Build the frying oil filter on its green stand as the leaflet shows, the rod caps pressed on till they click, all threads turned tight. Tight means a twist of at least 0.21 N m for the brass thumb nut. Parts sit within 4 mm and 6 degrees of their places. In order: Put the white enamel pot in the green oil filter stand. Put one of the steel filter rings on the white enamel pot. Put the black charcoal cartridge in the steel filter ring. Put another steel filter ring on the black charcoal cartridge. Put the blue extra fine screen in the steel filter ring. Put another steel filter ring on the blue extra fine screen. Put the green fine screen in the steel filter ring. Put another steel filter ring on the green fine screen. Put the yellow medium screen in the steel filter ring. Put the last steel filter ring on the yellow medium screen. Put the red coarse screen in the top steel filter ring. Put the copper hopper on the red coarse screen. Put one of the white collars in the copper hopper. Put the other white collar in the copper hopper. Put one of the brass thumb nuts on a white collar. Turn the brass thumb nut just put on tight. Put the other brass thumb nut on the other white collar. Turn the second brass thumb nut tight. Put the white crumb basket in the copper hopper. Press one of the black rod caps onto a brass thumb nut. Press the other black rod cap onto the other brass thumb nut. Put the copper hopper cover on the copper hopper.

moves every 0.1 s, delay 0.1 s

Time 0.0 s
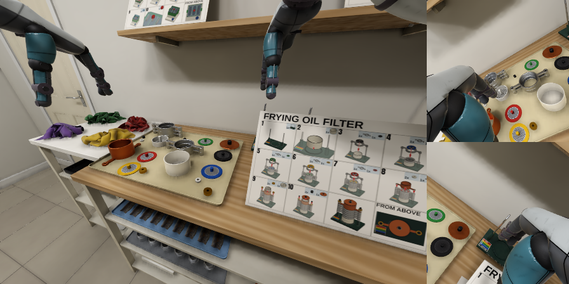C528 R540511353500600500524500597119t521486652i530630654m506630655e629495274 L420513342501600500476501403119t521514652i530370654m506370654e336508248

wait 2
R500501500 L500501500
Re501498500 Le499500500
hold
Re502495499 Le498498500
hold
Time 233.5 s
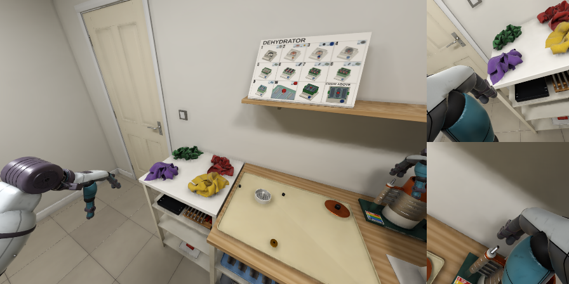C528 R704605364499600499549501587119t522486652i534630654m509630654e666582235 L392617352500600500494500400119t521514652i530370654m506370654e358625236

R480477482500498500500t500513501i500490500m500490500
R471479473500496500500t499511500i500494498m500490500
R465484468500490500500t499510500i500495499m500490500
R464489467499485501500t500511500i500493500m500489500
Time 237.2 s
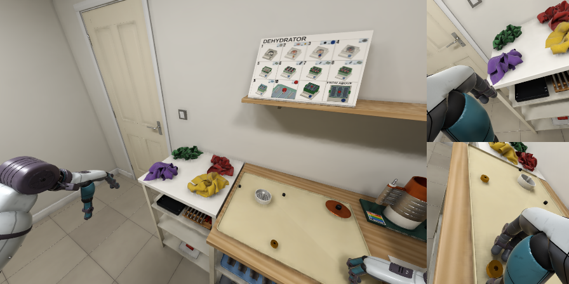C528 R631662299501600497446503584040t521528653i534588655m509588654e671550186 L392616351500600501494501400119t521514652i530370654m506370654e358624235

R500500500
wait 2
Rt500502500i500496500m500497500
Rt500504500i500495500m500495500
Ri500495500m500495500
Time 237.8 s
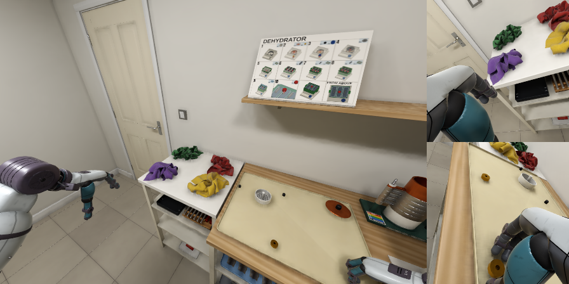C528 R631663299501600497446503584037t521529653i534586655m509586654e671550186 L392616351500600500494500400119t521514652i530370654m506370654e358624235

Rt500503501i500495500m500495500
Rt500503501i500495500m500495500
Rt500503500i500495500m500495500
Rt500505500i500495500m500495500
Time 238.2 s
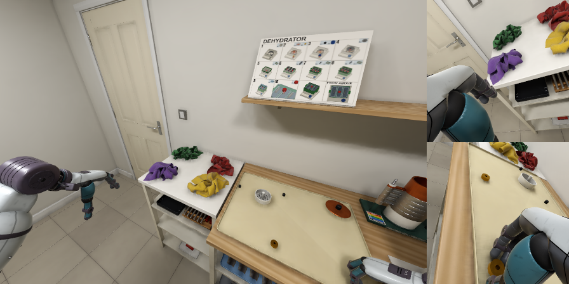C528 R631663299501600497446503584028t522533653i534580655m509580654e671550186 L392616351500600500494500400119t521514652i530370654m506370654e358624235

Rt500505500i500495500m500499500
Rt499500500i500494500m500501500
Rt500505499i500498499m500497499
Rt501509497i499497498m500494498
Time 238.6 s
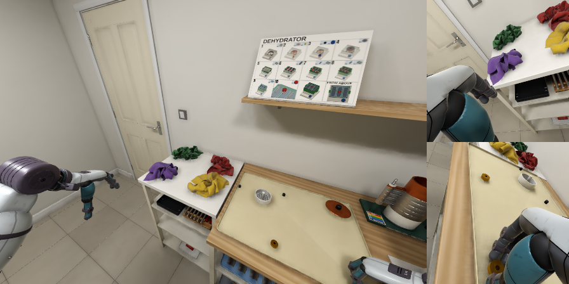C528 R631663299501600497446503584023t521534654i534576655m509579655e671550186 L392616351500600500494500400119t521514652i530370654m506370654e358624235

Rt501507498i499499499m500496499
Rt501507498i499498499
Rt501508498i500497499
Rm499496498
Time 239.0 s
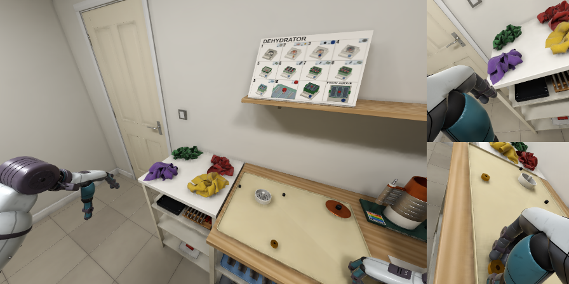C528 R631663299501600497446503584021t521535653i533576655m509578655e671550186 L392616351500600500494500400119t521514652i530370654m506370654e358624235

hold
Ri499496499
R500498501
R501489502
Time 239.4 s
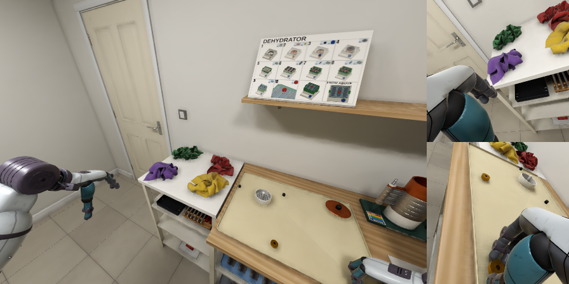C528 R631663299501600497446503584021t522536653i534576654m509578654e671550186 L392616350500600500494500400119t521514652i530370654m506370654e358624235

R502477505
R506469516501502500500
R509466527501504500500
R512468535501510500500
